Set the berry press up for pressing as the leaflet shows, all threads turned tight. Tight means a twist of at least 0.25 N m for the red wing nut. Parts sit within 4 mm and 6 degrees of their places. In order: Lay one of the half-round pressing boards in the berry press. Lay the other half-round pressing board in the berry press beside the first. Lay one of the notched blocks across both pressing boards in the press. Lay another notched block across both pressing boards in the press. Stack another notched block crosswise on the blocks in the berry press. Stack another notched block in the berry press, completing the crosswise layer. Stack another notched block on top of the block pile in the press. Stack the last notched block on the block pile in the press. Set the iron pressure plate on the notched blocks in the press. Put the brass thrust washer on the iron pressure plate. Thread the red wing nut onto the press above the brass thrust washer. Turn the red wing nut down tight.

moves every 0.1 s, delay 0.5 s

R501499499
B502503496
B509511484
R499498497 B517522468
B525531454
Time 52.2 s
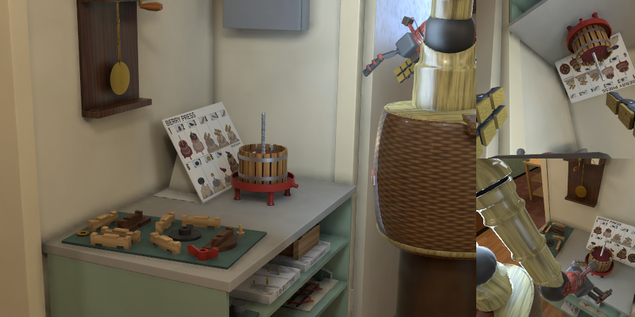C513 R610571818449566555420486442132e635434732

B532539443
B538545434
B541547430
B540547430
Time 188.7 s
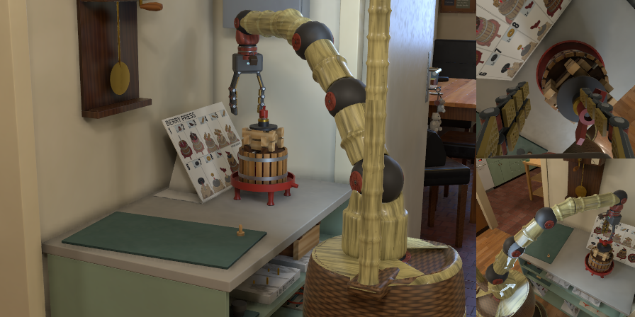C513 R512603852500600500594500533075e556536754

R479500480499483499500
R476500490499483499500
R482499499499482500500
R490498503500483500500
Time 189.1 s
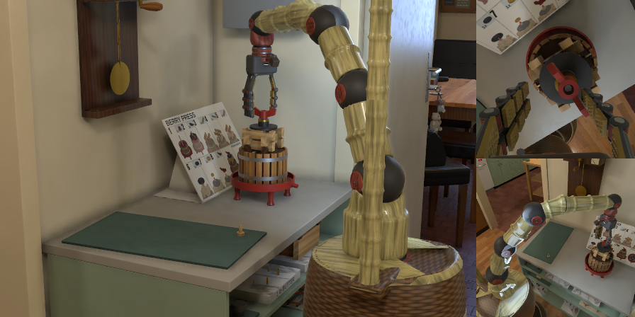C513 R520603840500600501582500557076e562526741

R497498502500490501500
hold
hold
hold
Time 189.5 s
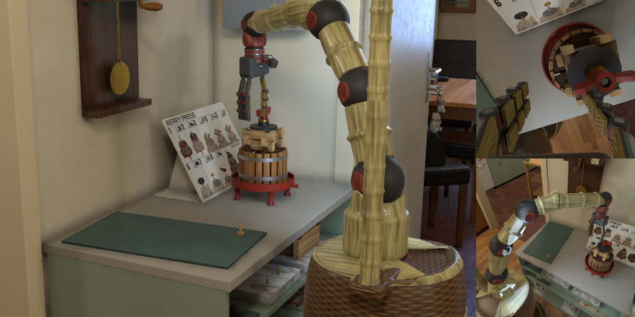C513 R511604833501600500564500577076e558526740

hold
hold
R500498498
R500498497
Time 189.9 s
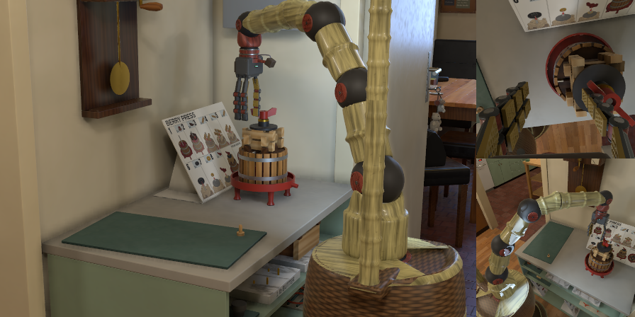C513 R510604834500600499554500584076e558527740

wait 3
R498498504
R496498510
R497499519
R502499524
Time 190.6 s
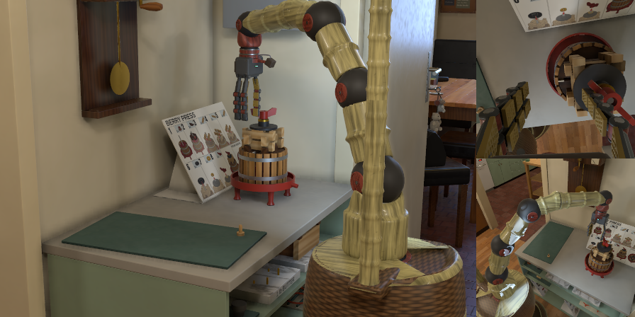C513 R510604833500600500554500584076e558527740

R511499523500499500500
R519499517
R525499508
R528498498
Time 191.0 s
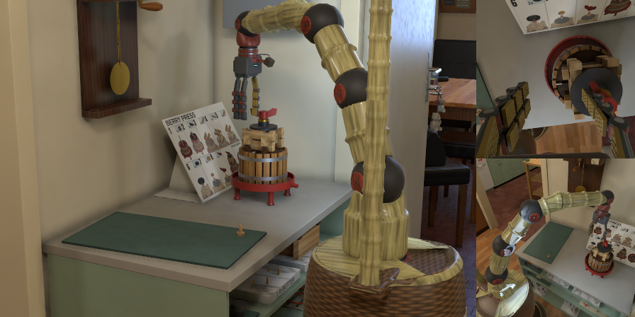C513 R508603838500600499554501584076e556530745

R528498486
R522498478
R512498479
R504498487
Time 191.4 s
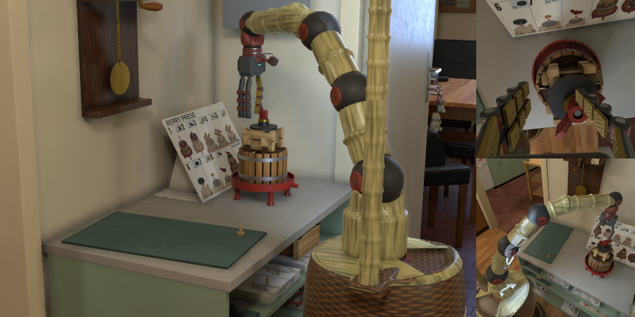C513 R514604846499600499553501585075e558533750

R497500511
R494501531
R496503527
R499502510500500500460
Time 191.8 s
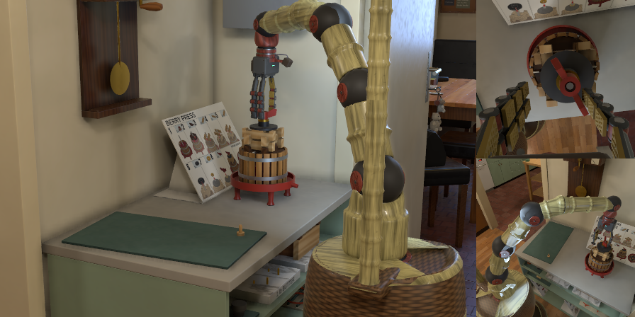C513 R524604840499600500553501585076e563526743

R500497497501500500460
R500495495501500500460
hold
hold
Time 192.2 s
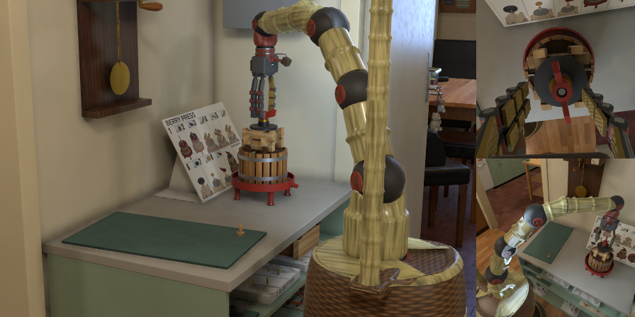C513 R522605849500600499554501584076e560533751

R501500500500500500460
R501498499500500500460
R501497498500500500460
R500498498500500500460
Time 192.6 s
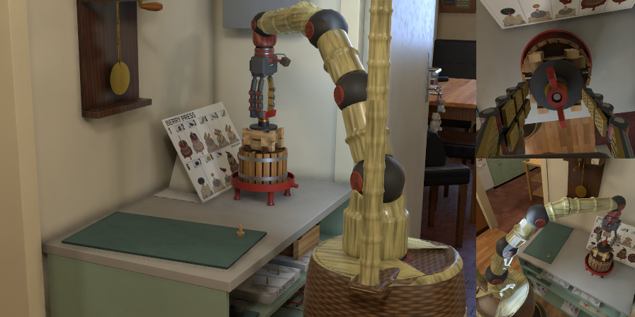C513 R522605848500600499554500584075e560532750

R500499498501500500460
R500498498501500500466
hold
hold
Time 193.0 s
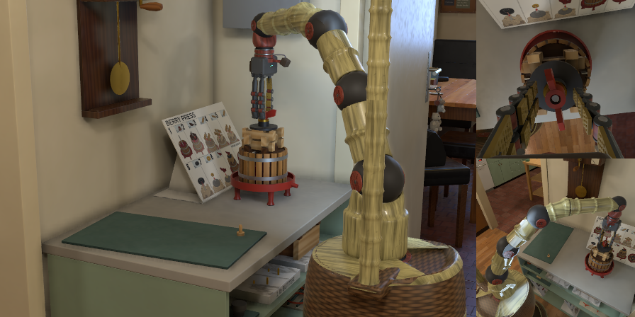C513 R522605848500600499554501584043e560533751

hold
R500498498500502501500
R500498498500511501500
R500498498499523500500
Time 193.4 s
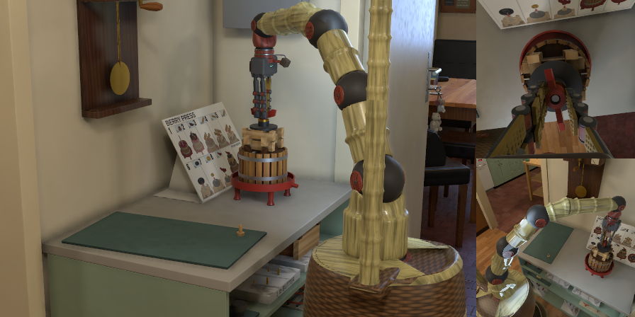C513 R522605848500600500554500584027e560532750

R500498498499537500500
R500498498500547500500
R500498498500552500500
R500498498500553500500
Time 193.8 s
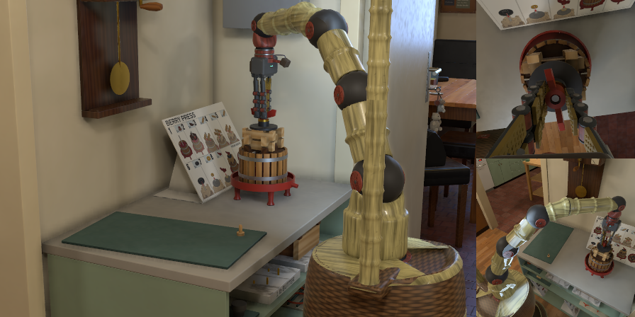C513 R522605848500600500559500581026e561532750

R500498498500553500500
R500498498500553500500
R500498498500553500500
R501498498500551500500
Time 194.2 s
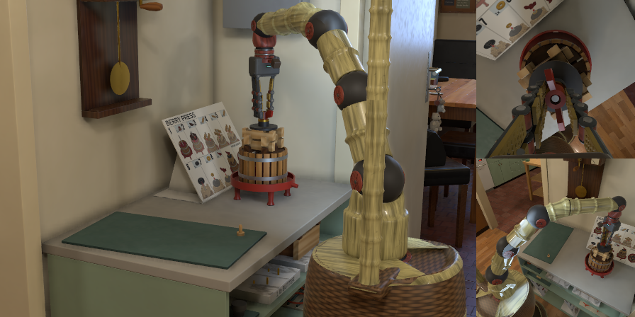C513 R522605848500600499596500529026e560532751

R501498498500542500500
R501498498500532499500
R502498499500520500500
hold
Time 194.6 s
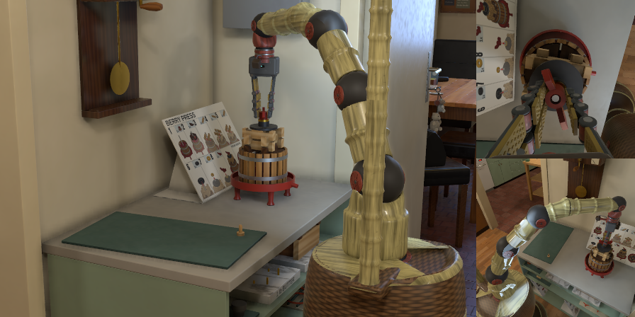C513 R522605848500600499588500453027e561532750

hold
R504498498500504499513
hold
hold
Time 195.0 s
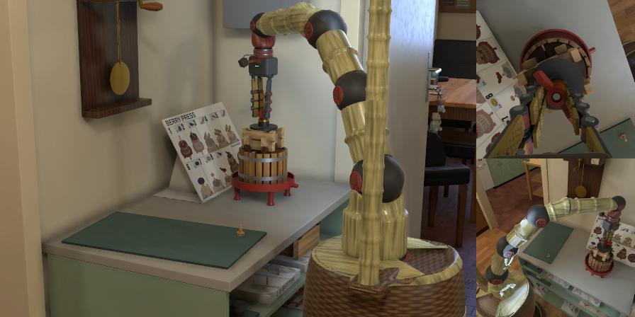C513 R521605848500600499560499420031e560532750

R504498499500503500500
R504498499
hold
R501497499501501499506
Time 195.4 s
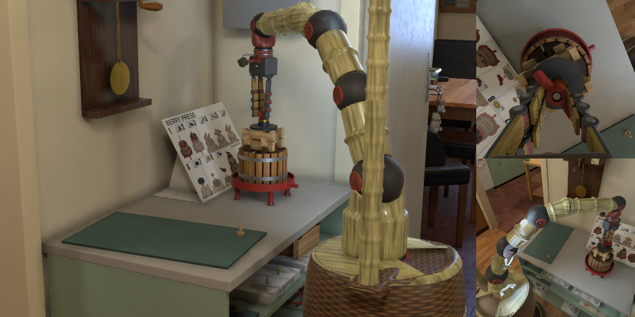C513 R521605848500600499559500419031e560532750

R501489498
R500477498500500500540
R500463498500500500540
R501455498500499500540
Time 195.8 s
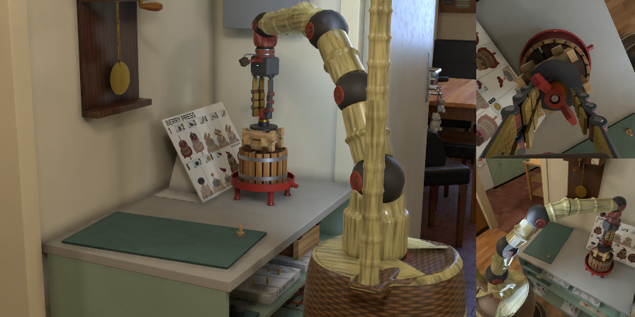C513 R522605848499600499557500418044e561532751

R503453492503494501540
R506456485507488502500
R508463478511480502500
R509472476514475502500
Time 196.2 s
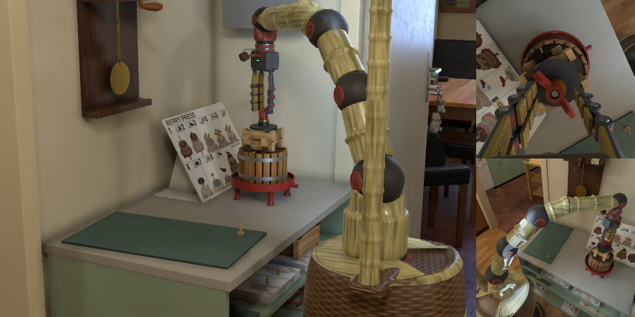C513 R522597848500600499556500417061e561532750

R510482475515474502500
R510487475514476501500
R510491475511482499500
R510493476508487499500
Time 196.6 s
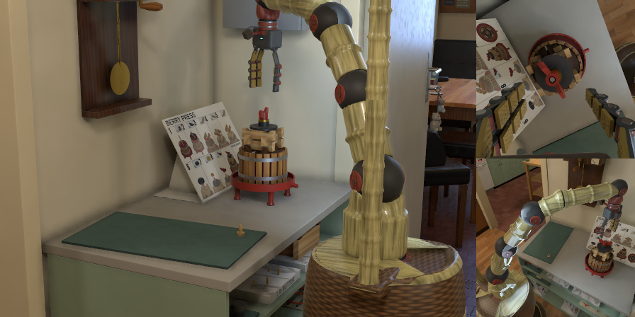C513 R524579843497600509570509429095e565523740

R508496480505493499500
R506497486502497500500
R503498492
R501498497
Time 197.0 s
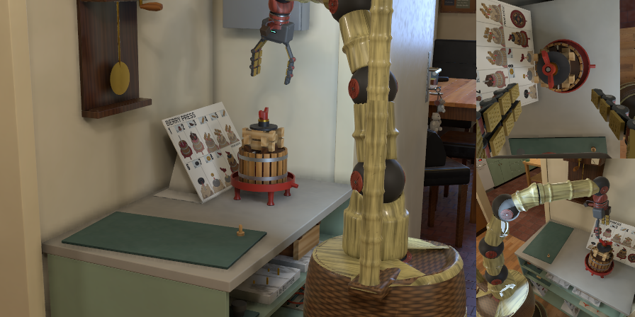C513 R528573833489596526589521460101e574513717

hold
hold
hold
hold
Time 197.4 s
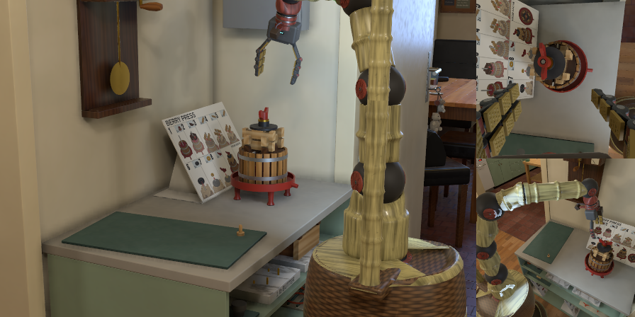C513 R531573827487595530592523468101e577510709

hold
R501497498
hold
hold
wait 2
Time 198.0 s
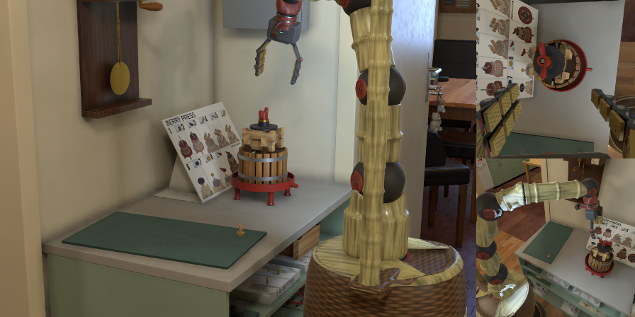C513 R531573827487595530592522467100e577510709

hold
hold
hold
hold
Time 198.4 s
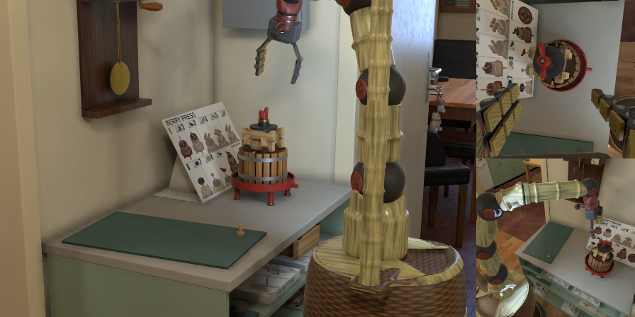C513 R531572827487595529592522467100e578510709

hold
hold
hold
hold
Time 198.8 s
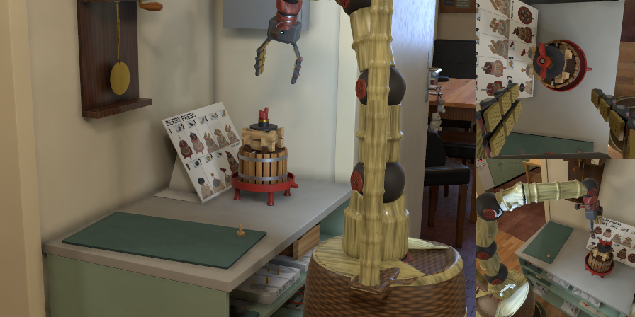C513 R531572827487595529592522467100e577510709

hold
hold
hold
hold
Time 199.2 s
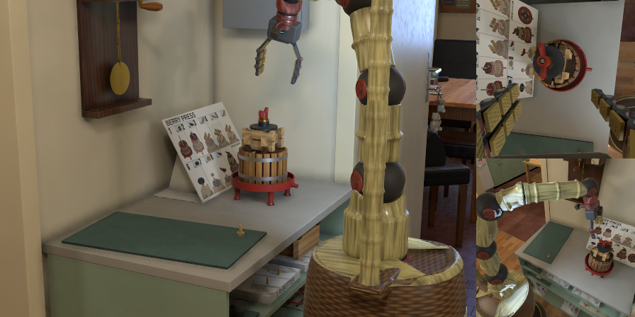C513 R531572827487595529592522467100e577510709

done
